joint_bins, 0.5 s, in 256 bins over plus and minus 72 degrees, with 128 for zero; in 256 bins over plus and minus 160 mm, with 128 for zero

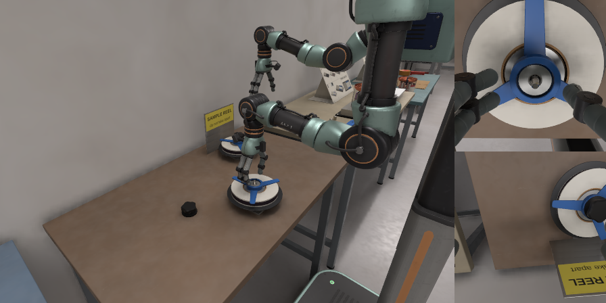R joints 41 -13 67 -10 -109 -85, 607 -131 1115, 0 0 -100, 0 100 0, 126, tips 0 -75 146, 12 74 147, -12 74 147. L joints -11 1 109 1 -98 91, 359 241 954, 0 0 -100, 1 -100 0, 57, tips 0 39 146, 12 -37 147, -12 -35 146. Torso joints 945. Base. Camera -101 812 1424, 63 -62 -46, -71 -70 -3

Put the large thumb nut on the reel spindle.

128 128 128 128 128 128 255 128 128 128 128 128 128 128 128 128 142 153 111 153 132 156 134 128 127 128 128 128 128 128 128 128 128 128 128 128
